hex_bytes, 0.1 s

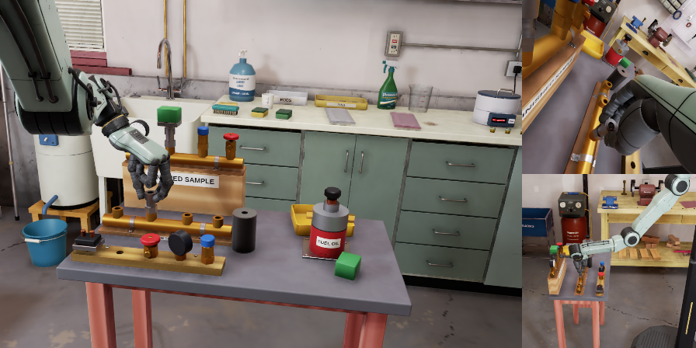R -243 423 1008, 2 100 0, 96 -2 -27, 14, tips 7 37 147, 31 64 149, 7 75 151, -14 51 67. Base. Camera 530, 2 34 94, 100 -5 0

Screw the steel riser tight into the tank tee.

8008008008068017CDDF8800800800800800800800800800800800800800800800
